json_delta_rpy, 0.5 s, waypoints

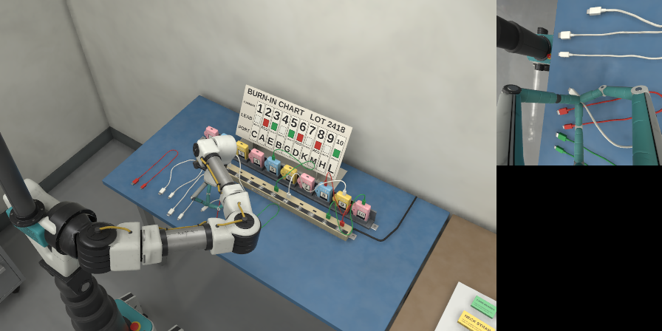R 492 -158 816, -32 12 -94, 87 -34 -34, 1, tips 0 -5 166, 7 3 168, -7 3 167. Base. Camera -272 -955 2300, 52 40 -75, 57 -82 -4

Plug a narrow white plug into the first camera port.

{"arm": {"position": {"x": 20.7, "y": 8.9, "z": 28.2}, "rotation": {"roll": -1.6, "pitch": -7.0, "yaw": 2.1}, "thumb": {"thumb_x": 0.0, "thumb_y": 6.3, "thumb_z": -4.2}, "index": {"index_x": -10.8, "index_y": -5.6, "index_z": -6.8}, "middle": {"middle_x": 10.7, "middle_y": -5.5, "middle_z": -6.7}}, "base": {"forward": 0.0, "left": 0.1, "turn_left": 0.0}}
